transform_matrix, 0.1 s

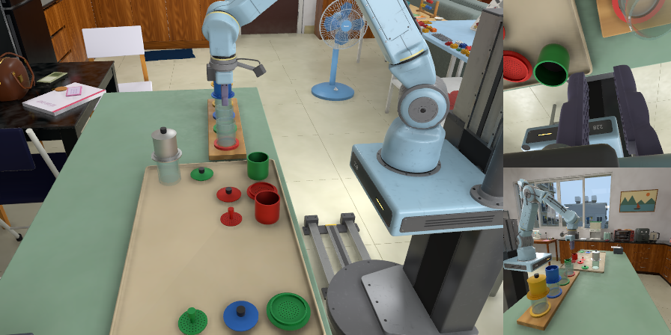R 551 -99 1014, 0 -1 -100, -2 -100 1, 19. Base. Camera 587 881 1428, -9 -84 -54, -99 11 0
matrix: 1.000 -0.016 0.003 0.551 -0.015 -1.000 -0.010 -0.099 0.004 0.010 -1.000 1.014; gripper: 0.019
base: 0.000 0.000 0.000

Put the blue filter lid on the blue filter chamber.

matrix: 1.000 -0.015 0.004 0.552 -0.014 -1.000 -0.007 -0.045 0.004 0.006 -1.000 1.004
